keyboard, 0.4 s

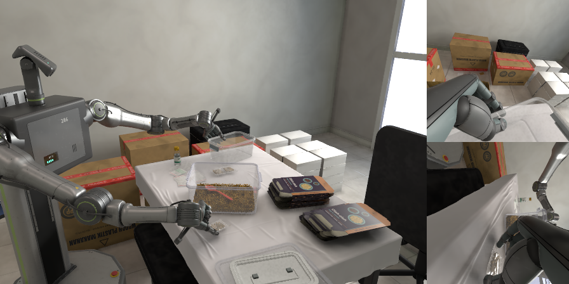R -18 766 1073, 62 71 34, -49 0 87, 39, tips 18 16 148, 18 94 149, 7 52 88, -12 48 79, -25 46 71. L 50 681 1852, 67 72 20, 48 -21 -85, 2, tips 18 -43 148, 25 -62 150, 5 -63 149, -15 -60 145, -33 -63 130. Camera 785, 0 36 93, 100 1 0

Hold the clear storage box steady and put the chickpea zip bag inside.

R> x9 thumb 0 5 0 index 0 -6 0 L> x2 thumb 2 -15 -6 index -1 8 -4 middle 0 5 -2 ring 0 2 -2
